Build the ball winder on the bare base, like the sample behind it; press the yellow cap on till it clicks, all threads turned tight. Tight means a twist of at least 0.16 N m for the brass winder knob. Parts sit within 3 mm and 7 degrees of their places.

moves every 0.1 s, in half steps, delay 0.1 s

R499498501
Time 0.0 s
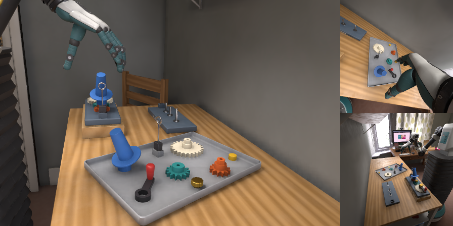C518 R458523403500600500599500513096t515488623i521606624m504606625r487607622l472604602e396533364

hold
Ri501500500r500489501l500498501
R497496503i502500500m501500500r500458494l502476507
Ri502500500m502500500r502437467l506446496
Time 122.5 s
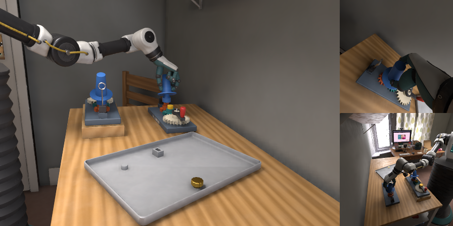C518 R500559524499600496593503537031t514523624i523569625m506570626r490543556l478542551e413515471

R508498512491500510500
R505494507491500510500
R497498500
R494502497
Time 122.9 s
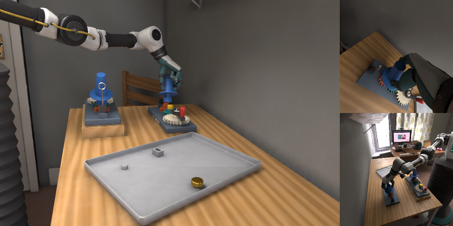C518 R501559526492599489592511537031t514523624i523569625m506570626r490543556l478542551e419498475

R493504496
R494498495
R490500493
R490498493
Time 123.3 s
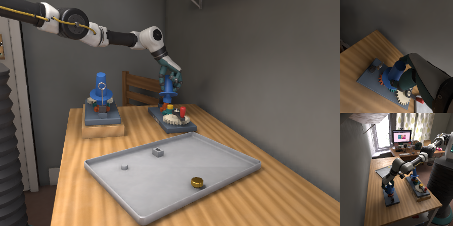C518 R501560526492599489592511537031t514523624i523569625m506570626r490543556l478542551e418502474

R491498495501500499500
R491500495504500496500
R490498493509500490500
R488500492515500487500
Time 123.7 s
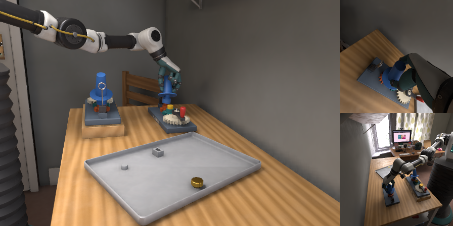C518 R500560525494599491592509537031t514523624i523569625m506570626r490543556l478542551e415512472

R490498493512500490500
R494496497505500494500
R497494500
hold
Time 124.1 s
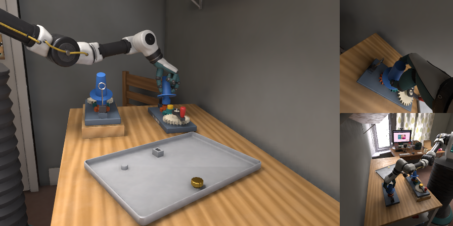C518 R499560524500600498593501537031t514523624i523569625m506570626r490543556l478542551e412520470

hold
R497500500500496500500
R496504499500492500500
R496506499500492500500
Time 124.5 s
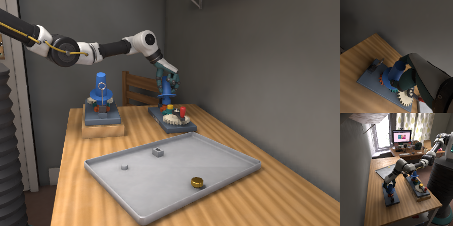C518 R499561524500600498592501540031t514523624i523569625m506570626r490543556l478542551e412520470

R497504500500494500500
R497502500
hold
hold
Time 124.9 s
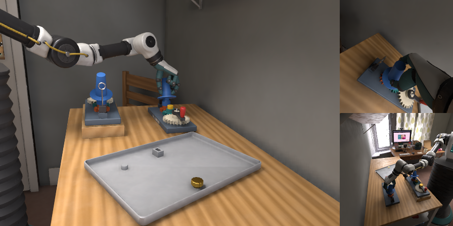C518 R499562524500600498591501542032t514523624i523569625m506570626r490543556l478542551e412521469

R497494500t503527492i499486496m500487495
Rt501509498i500495499m500495499
R497492500t500499500i500501500m500501500
R497490500t500497500i499503500m500503500
R497480500t500496500i499505500m500505500
R497466500t500491500i500510500m500510500r500498504l501498502
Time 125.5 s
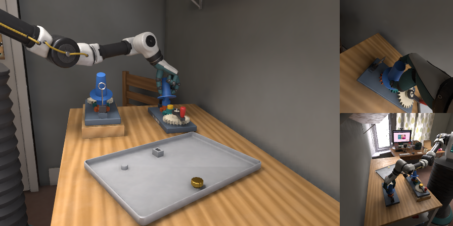C518 R499562524500600498591501542037t514520625i523572626m506572626r490543556l478542551e412520469

R497444497t501494500i501507500m500507500r500499504l500499503
R498426490t501497500i501503500m501503500r500498507l500499504
R500422473t501501500
R505434450500498500500r500500503l502498504
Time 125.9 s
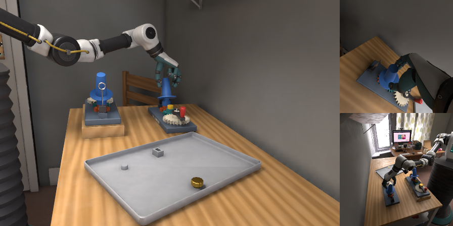C518 R499551523500600498591501542051t515514625i524579626m506580626r490541562l478541555e413519469

R509464422500496500500r500500502l501499504
R514490396500494500500r500500502l501499503
R516514379500494500500l500500502
R517524372500494500500r500500501
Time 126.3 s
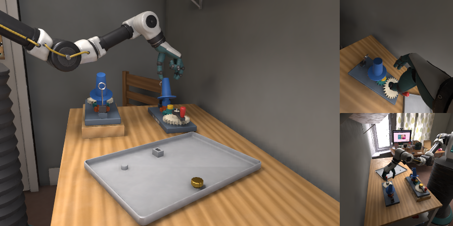C518 R502545506500600498589501545050t515515625i524579626m507579626r490540565l479539559e416527458

R517528369500494500500
R517528369500494500500
R517528366
R518528368501496501500
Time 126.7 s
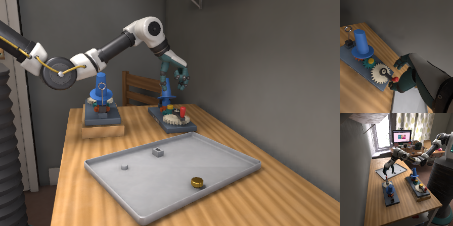C518 R506551480501600499587500548050t515515625i524579626m507579626r490540566l478539560e419537436

R517528369501494501500
R517528369500494500500
R517528369500494500500
R517528369500494500500
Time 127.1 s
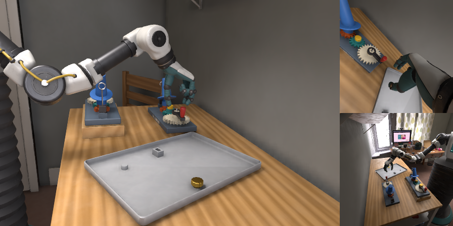C518 R510558453500600499586500552050t515515625i524579626m507579626r490540566l478539560e421538409

R518528368500494500500
R518528368500494500500
R518528368500494500500
R517528369501494499500
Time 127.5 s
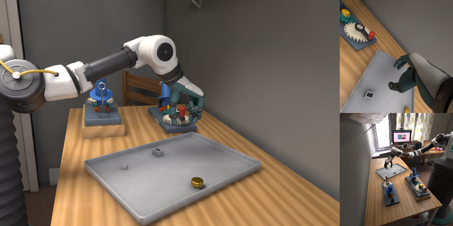C518 R514564426500600499583501555050t515515625i524579626m507579626r490540566l478539560e420530384

R517526372
R516524376500496500500
R514520393500496500500
R510520409500496500500
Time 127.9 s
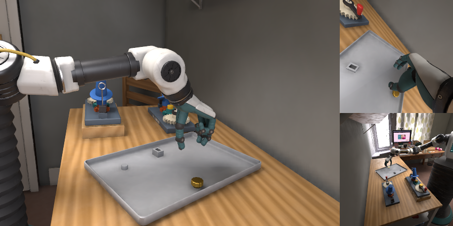C518 R518570401500600500581500558050t515515625i524579626m507579626r490540566l478539560e420521373

R507524436
R504528457500498500500
R499526480
R497520494
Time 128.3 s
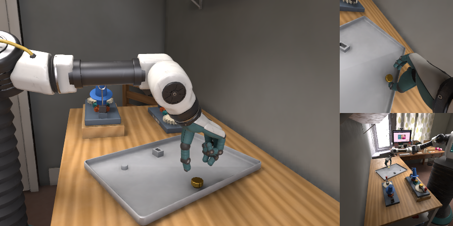C518 R520576388500600500580500560050t515515625i524579626m507579626r490540566l478539560e422519374

R496510502
hold
hold
hold
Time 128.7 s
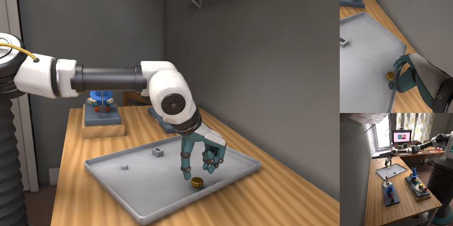C518 R520578388500600500580500560050t515515625i524579626m507579626r490540566l478539560e422520375

hold
hold
hold
R494494503
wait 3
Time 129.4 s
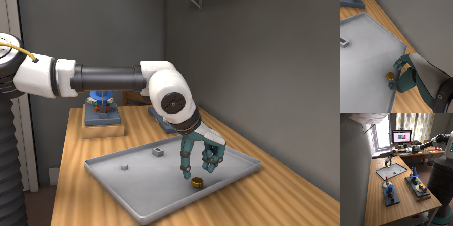C518 R520578388500600500580500560050t515515625i524579626m507579626r490540566l478539560e422520375

R497512500t500504500i500496500m500496500
R496528502t500509499m500495499l500500499
R494534503t500503500l501500500
R496526504t500510498i499494499m500494498r500500499l501500499
R496514502t500498500i500499500m499500500r500500501l500500501
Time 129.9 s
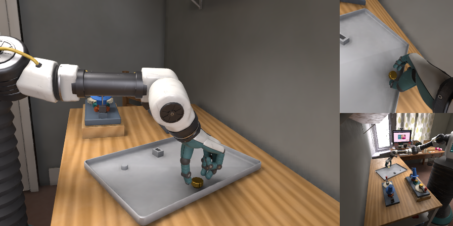C518 R520584388500600500580500560039t515520624i524575626m507574625r490540566l479539559e423522379

Ri500501500m500502501r500500501
hold
Rm500501500
hold
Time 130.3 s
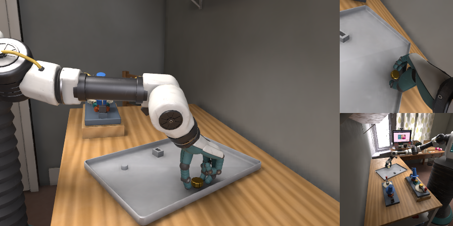C518 R520586389500600500580500560041t515519624i524574625m506575625r490540566l478539560e423523379

Rt500512500i500488500m500488500
R497496500
Rt500511500i500487500m500488500
R497496500t500499500i500499500m500499500
Rt500507498i499498499m500498498r500500499l501500499
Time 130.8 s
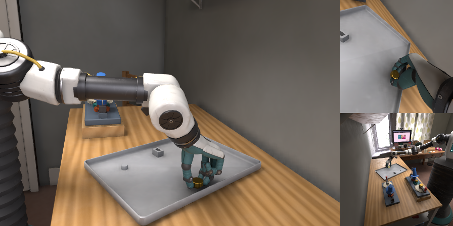C518 R520586388500600500580500560023t515526625i524563626m506565626r490540566l478539560e423523380

Rt501515496i499496498m500495497r500500497l501500497
Rt502518495i499493498m500493497
Rt501516495i499492497m499492497r500500497l501500497
R494486500t501517495i499491497m499490497r500500497l501500497
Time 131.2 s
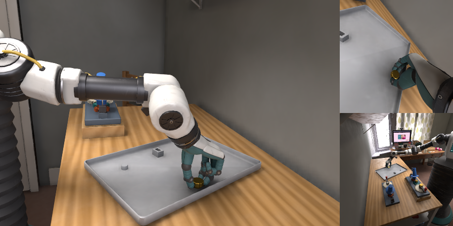C518 R520586388500600500580500560022t516528624i524564626m507565625r490540564l479539557e423523380

R494474500r500500497
R494450503500496500500r500500497l500500498
R493428510500492500500r500501497l500500498
R490410520500480500500
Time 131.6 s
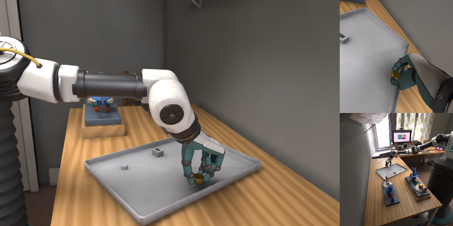C518 R520580389500600500579500561021t516528624i524564625m506565626r490540560l479539554e422520375

R486406533500464500500r500501497l500501498
R484412545500452500500
R484420547501448501500
R484434545501452501500r500501499l500501499
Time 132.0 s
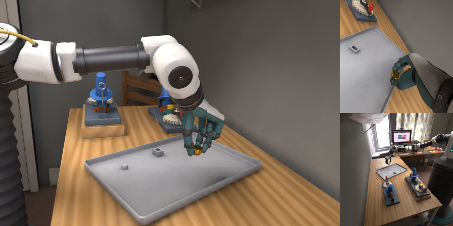C518 R518563395500600499561500579021t516528624i524564625m506565626r490541557l479540552e426514375

R488448537501462501500
R488462527500472500500
R489472517500482500500
R492484509500490500500
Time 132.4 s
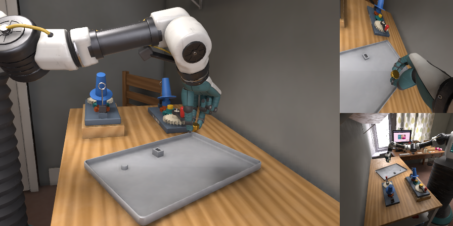C518 R516554402500600500540500592021t516528624i524564625m506565626r490542556l478541551e430512380

hold
R496494502
hold
hold
hold
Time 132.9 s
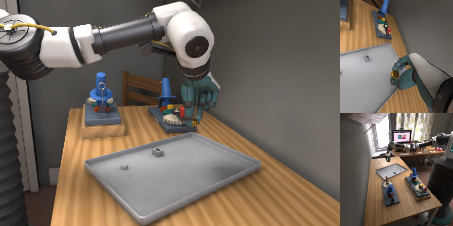C518 R516553403500600500537500593021t516528624i524564625m506565626r490542556l478541551e430512381

B498498504
B495495511
B492490520
B488486528
B485482536
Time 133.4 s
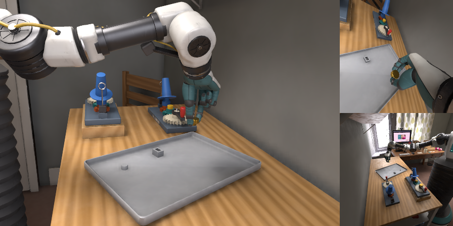C518 R517553407500600500533500594021t516528624i524564625m506565626r490542556l478541551e433512381

B482479542
B480476549
B478473555
B476470561
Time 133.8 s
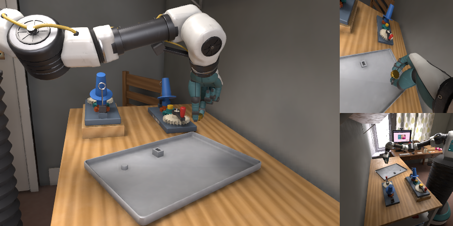C518 R521553419500600500521500598021t516528624i524564625m506565626r490542556l478541551e442512384

B474467565
B473465568
B472464571
B472464571
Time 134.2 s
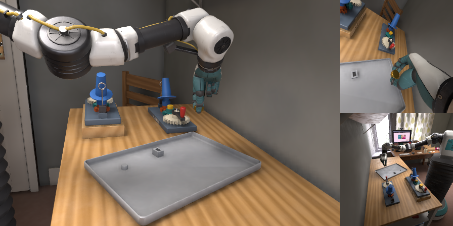C518 R524553438500600500502500600021t516528624i524564625m506565626r490542556l478541551e453512389

B471463573
B471464572
Rt500516495m500490496r499501499l500501500 B472465571
B473466568
